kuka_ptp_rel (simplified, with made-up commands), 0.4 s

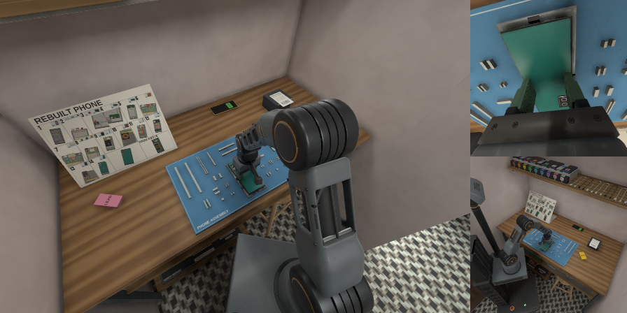R joints -29 32 112 0 35 -12, 429 204 43, 0 0 -100, -66 76 0, 52. Torso joints 526. Base. Head 10 53. Camera 12 178 696, 60 10 -80, 17 -99 0

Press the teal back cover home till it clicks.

PTP_REL {A1 0.11, A2 1.35, A3 -0.05, A4 0.02, A5 -1.25, A6 -0.12}
